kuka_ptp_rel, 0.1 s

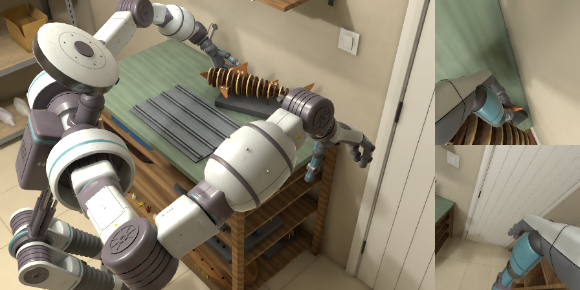R joints 33 109 20 98 105 -74 15, 617 -560 515, 0 0 -100, 100 0 0, 119, tips 21 -14 152, 30 130 154, 6 130 155. L joints -42 139 0 55 -139 -64 59, 877 535 111, 51 -86 -6, 2 -6 100, 1, tips 21 -44 153, 29 -64 154, 6 -68 154. Torso joints 420. Base. Camera 14 -1265 1360, 29 70 -65, 91 -41 -3

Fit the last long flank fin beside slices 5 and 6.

L: PTP_REL {A1 -0.61, A2 0.35, A3 0.35, A4 0.04, A5 0.40, A6 0.50, A7 -0.23}
L: GRIP(0.0)
